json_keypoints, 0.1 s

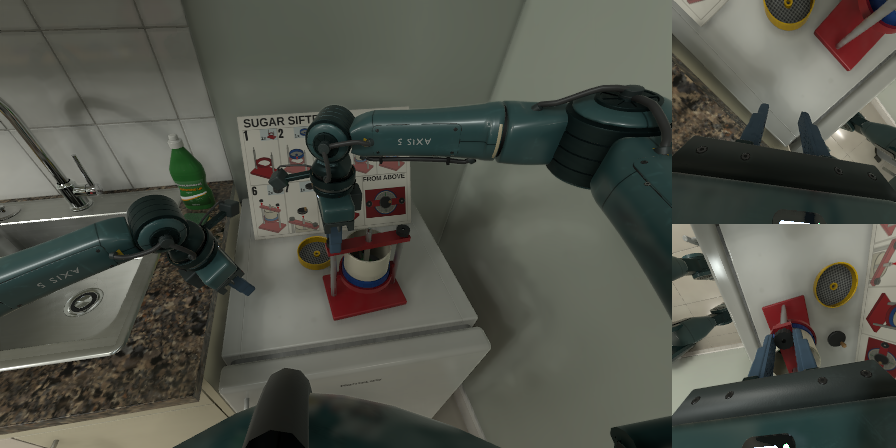R 477 -62 1043, 0 0 -100, 100 4 0, 26. L 461 121 974, 20 -28 -94, -81 -59 0, 42. Base. Head -8 43. Camera 111 -12 1428, 72 -11 -68, -15 -99 0
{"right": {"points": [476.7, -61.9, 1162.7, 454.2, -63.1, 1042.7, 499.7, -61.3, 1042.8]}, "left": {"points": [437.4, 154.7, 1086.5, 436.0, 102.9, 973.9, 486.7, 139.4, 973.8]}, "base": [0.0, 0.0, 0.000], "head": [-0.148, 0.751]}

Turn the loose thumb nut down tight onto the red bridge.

{"right": {"points": [477.0, -62.2, 1161.9, 458.5, -54.0, 1041.9, 495.8, -70.2, 1041.9]}, "left": {"points": [437.8, 154.6, 1086.6, 436.4, 102.8, 974.0, 487.0, 139.4, 973.8]}, "base": [-0.1, 0.1, 0.000]}
